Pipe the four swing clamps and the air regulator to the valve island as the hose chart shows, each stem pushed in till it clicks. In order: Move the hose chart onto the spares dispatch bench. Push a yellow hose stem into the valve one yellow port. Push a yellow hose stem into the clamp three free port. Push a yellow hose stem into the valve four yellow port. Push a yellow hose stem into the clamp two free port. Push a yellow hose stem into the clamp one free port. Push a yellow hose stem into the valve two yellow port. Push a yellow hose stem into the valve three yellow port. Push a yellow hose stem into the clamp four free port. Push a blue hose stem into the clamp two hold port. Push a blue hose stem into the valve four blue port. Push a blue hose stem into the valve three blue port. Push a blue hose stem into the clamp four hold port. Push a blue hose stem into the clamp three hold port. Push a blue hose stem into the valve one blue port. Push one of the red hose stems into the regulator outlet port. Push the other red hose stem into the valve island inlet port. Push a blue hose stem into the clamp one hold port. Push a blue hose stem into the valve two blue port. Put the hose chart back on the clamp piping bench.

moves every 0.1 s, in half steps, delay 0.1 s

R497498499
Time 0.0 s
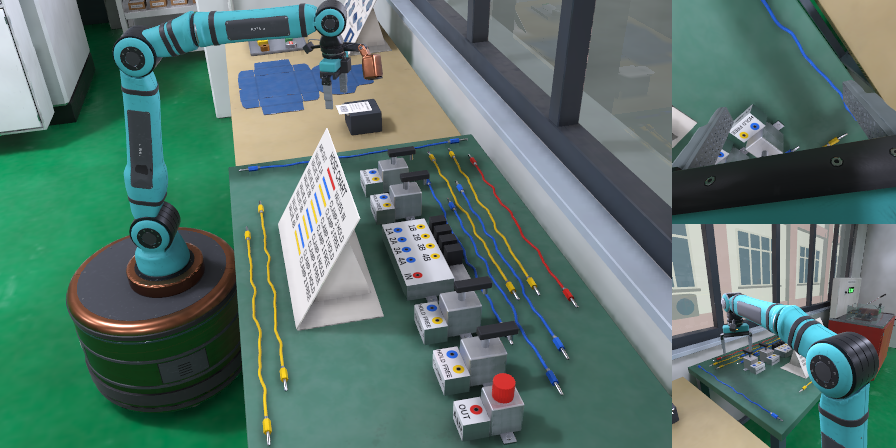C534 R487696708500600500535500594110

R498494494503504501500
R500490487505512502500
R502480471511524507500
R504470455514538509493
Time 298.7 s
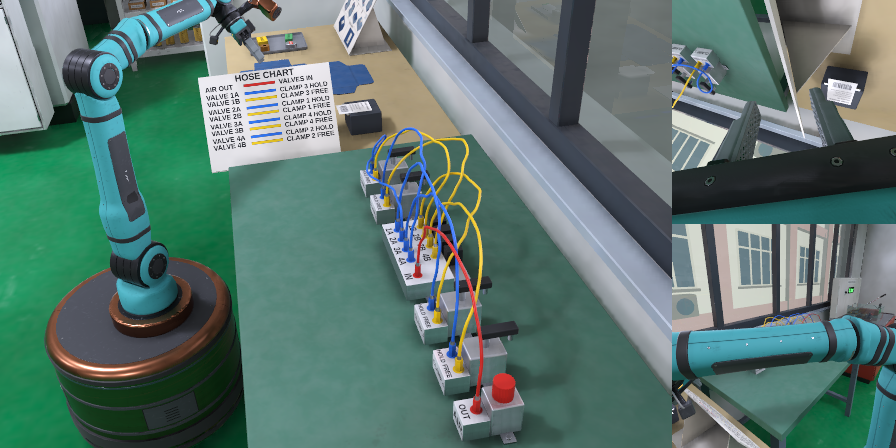C534 R428689775556575466486549586050

R498510496
hold
R498498498
hold
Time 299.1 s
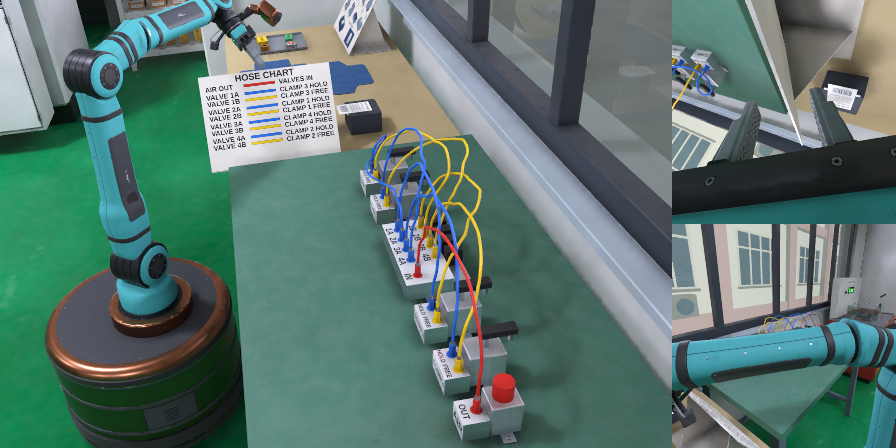C534 R428692775556575465486550586050

hold
hold
hold
R496498498
R496498496
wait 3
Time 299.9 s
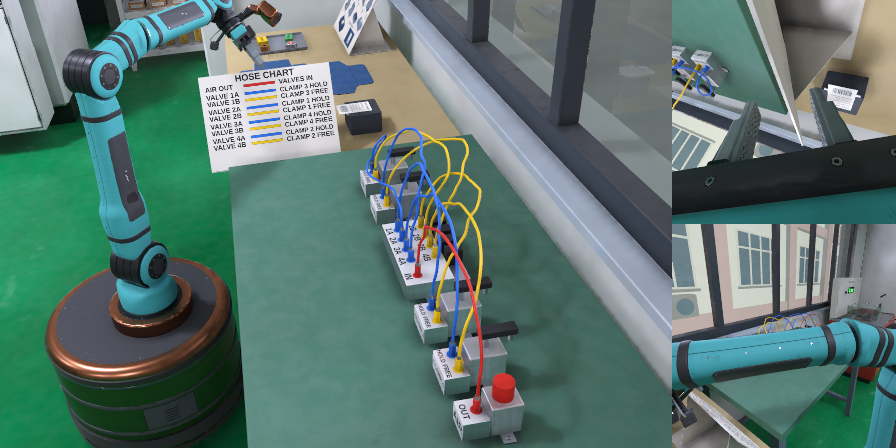C534 R428692775556575465486550586050

R498504496
R500510492
R501522484
R501532478
R501540474
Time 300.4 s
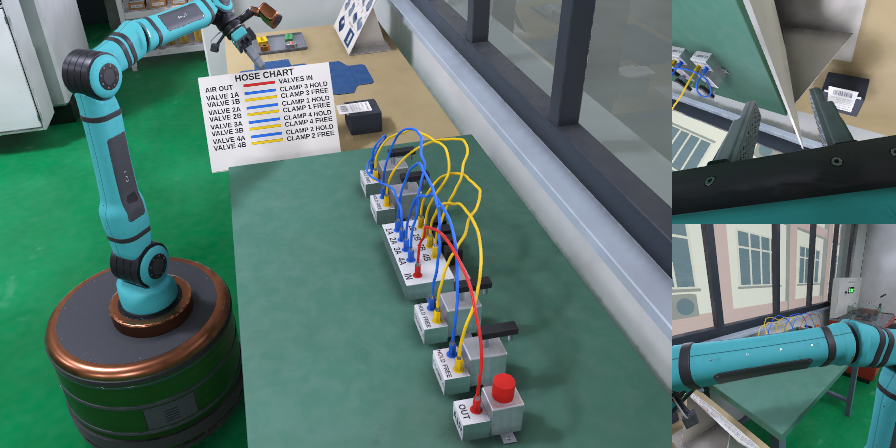C534 R429694774556575465486550586050

R501542474498500500500
R501534478
R501524484
R499512490
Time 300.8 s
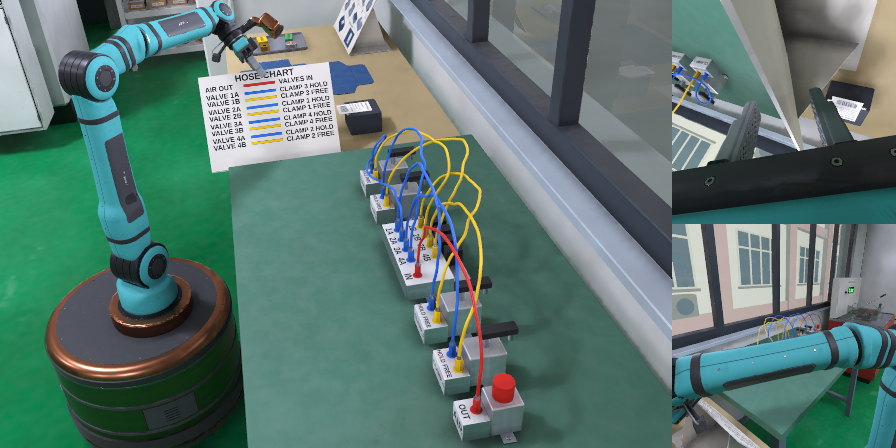C534 R429701770556575465486550585050

hold
R498500498
hold
R498498500500500500495
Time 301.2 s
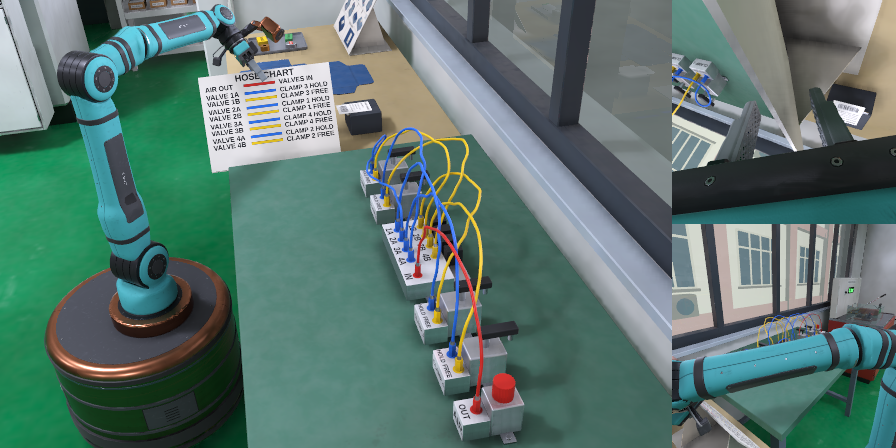C534 R429703769556575465486551585050

hold
R496496498500500500495
hold
R498496498500500500495
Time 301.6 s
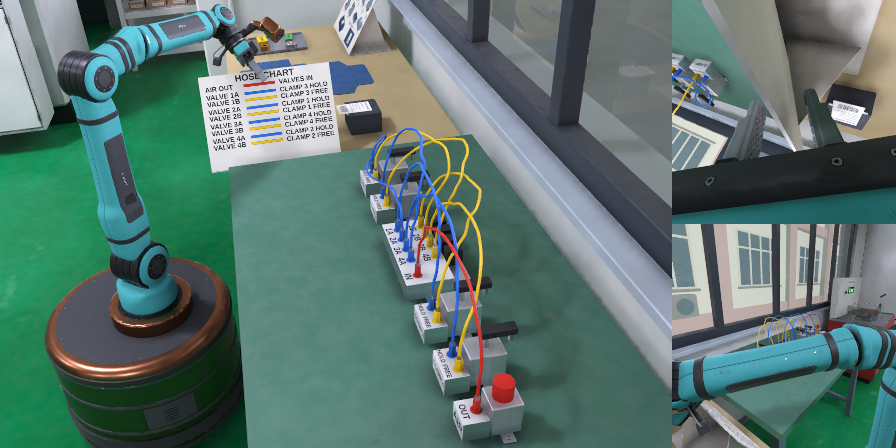C534 R429703769556575465486551585040

R498498500
R498498500500500500495
hold
R498498498502500500495
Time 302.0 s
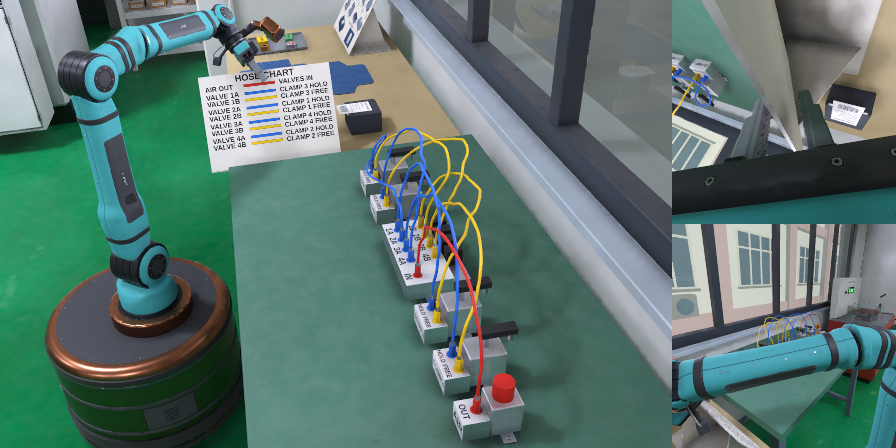C534 R430703769556575465486551585030

hold
R498498498500500500495
hold
R496496500500500500495
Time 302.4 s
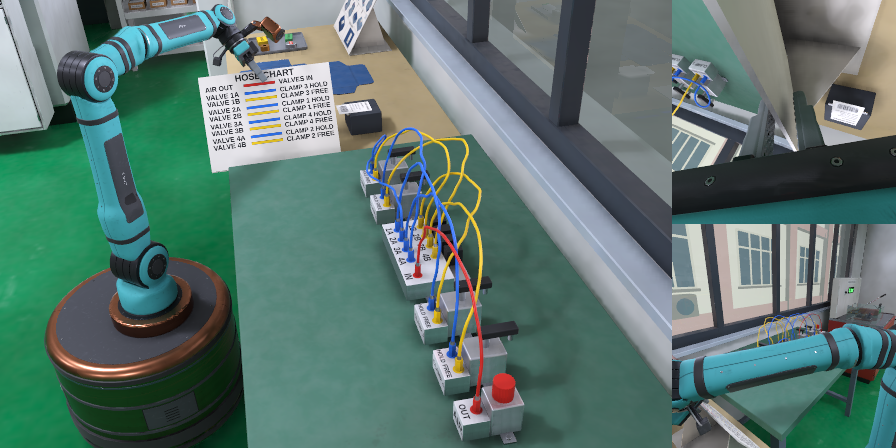C534 R430703769556575465486550585020

hold
R496496498500500500495
R498498498
R498498498500500498497
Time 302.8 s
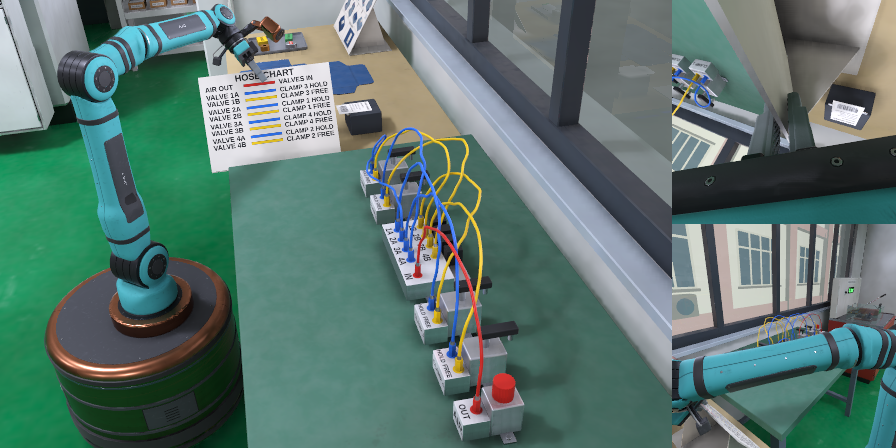C534 R429703769556575465486550585009

hold
R498498498500500500497
hold
hold
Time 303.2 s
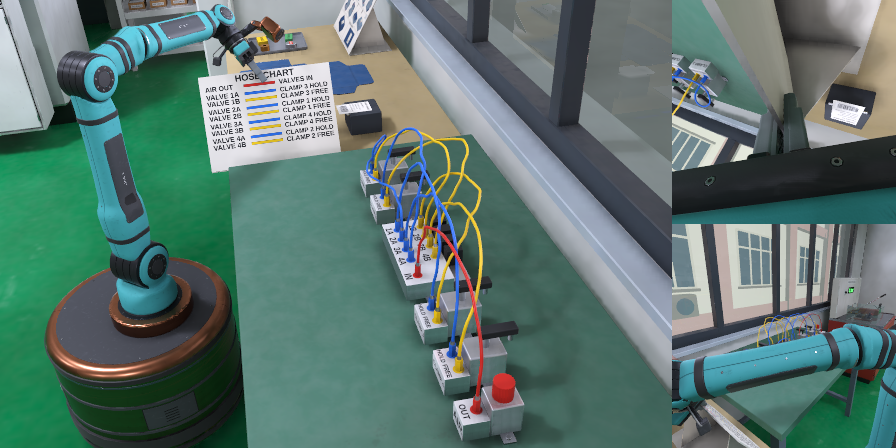C534 R430703769556575465486550585003

R498498498500500500505
hold
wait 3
R496486498
R496472496
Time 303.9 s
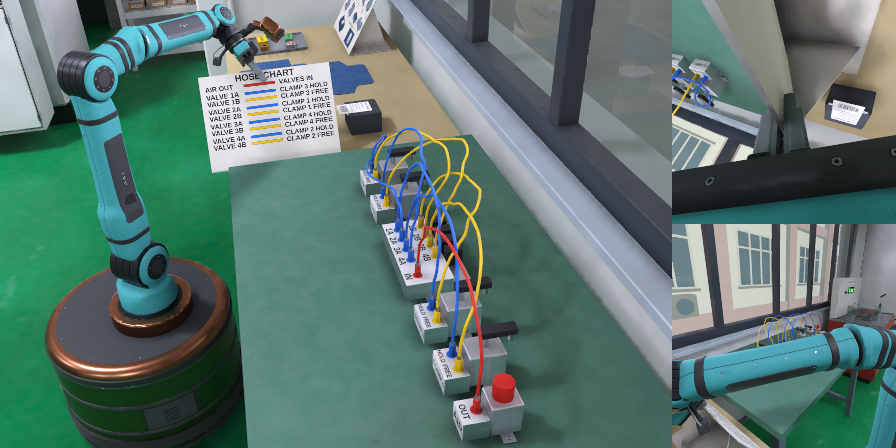C534 R430703769556575465486550586003

R497444486500504500500
R499422472500508500500
R501406448500514498500
R501404422500520498500
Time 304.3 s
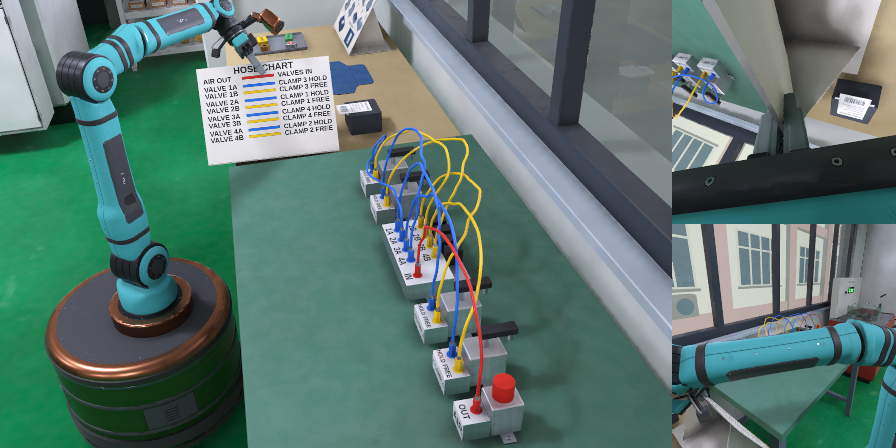C534 R430694766554576464488550586003

R503412393500528498500
R503424375500534498500
R507438363500538498500
R508450357498540498500
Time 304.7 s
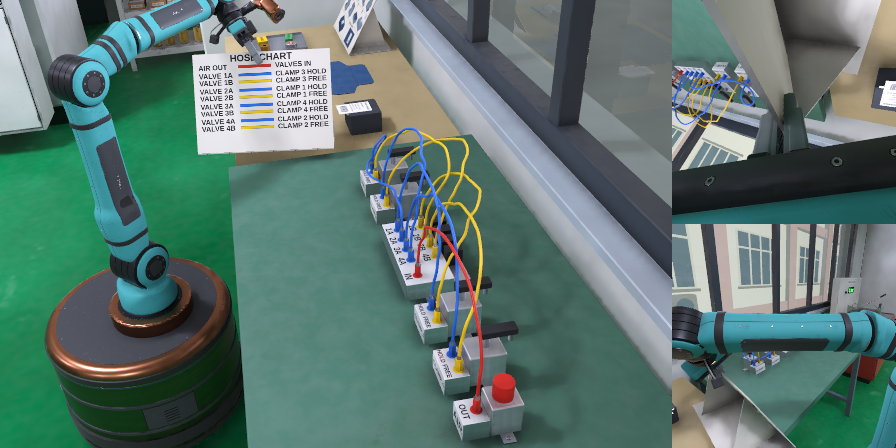C534 R431680749548576456503549587003

R512460354498540499500
R513468352497540499500
R517472351499542498500
R520476351499542498500
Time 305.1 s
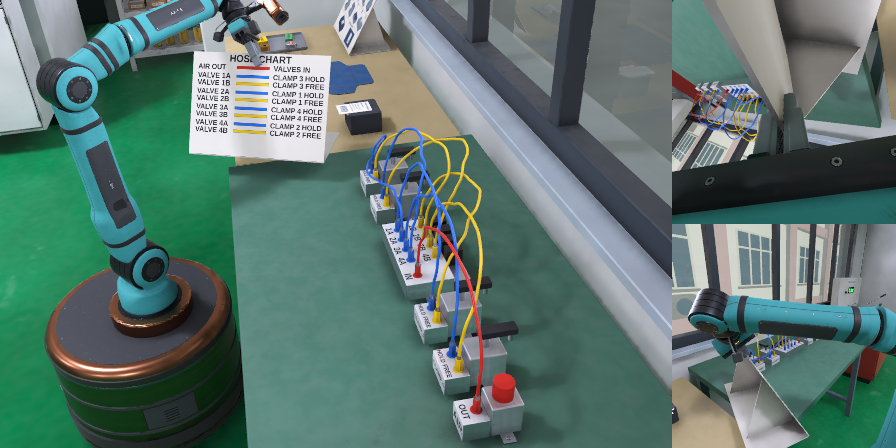C534 R433674724536576445523550584003

R523480352497542499500
R527484352497540499500
R530486352497540500500
R536486351499538498500
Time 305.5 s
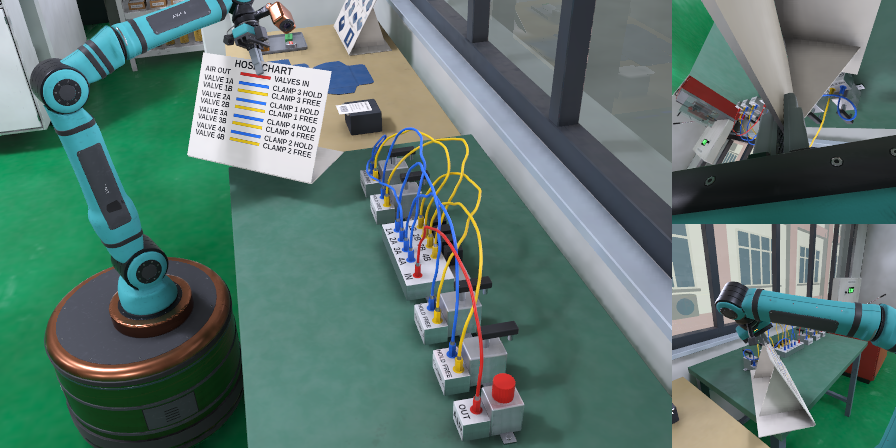C534 R437671699521576438542550576003

R541486353499538499500
R545486355499536499500
R549486355497536500500
R553486356497534500500
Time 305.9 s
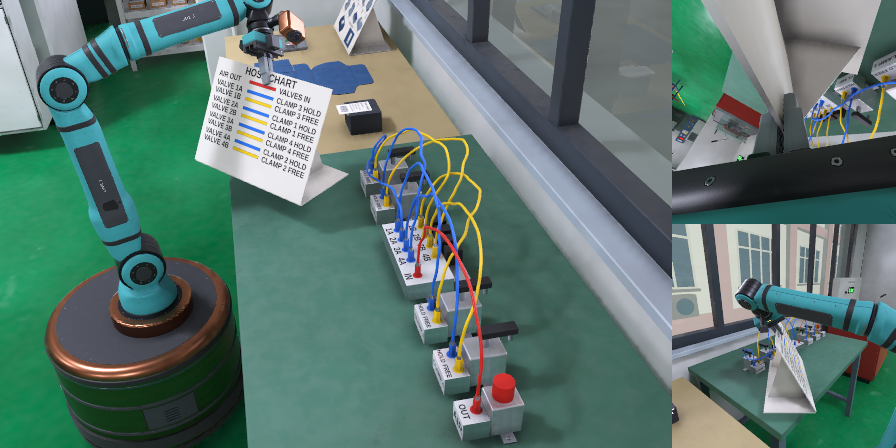C534 R445669675508576435558549565003

R555486358496534499500
R559486360497532498500
R559486359496532498500
R561488359498530499500
